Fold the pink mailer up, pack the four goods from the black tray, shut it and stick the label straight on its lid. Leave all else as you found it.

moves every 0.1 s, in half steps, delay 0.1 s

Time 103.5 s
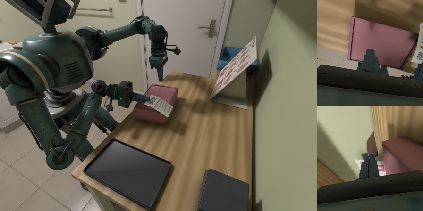C537 R486599386597517482483598506000e403628337 L499597421507600497465500406000e476546496

R492508614e538518601
R494506607e533510593
R497502566
R501500524
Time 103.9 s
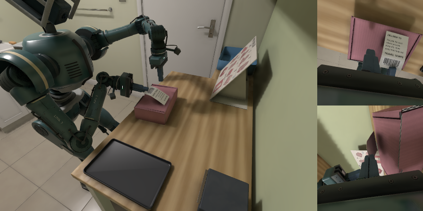C537 R484600409597517482483598506000e411632357 L499597421507600497465500406000e476546496

hold
hold
R500500498
hold
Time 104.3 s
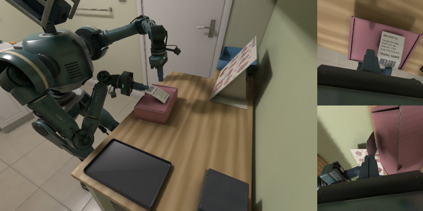C537 R484600410597518482483598506000e412632360 L499597421507600497465500406000e476546496

R500502498502498500500 L507504482500500498500
R497506496502496500500 L517510452498500492500
R497510494500496500500 L520522427498500490500
R499516496 L515534420496500491500
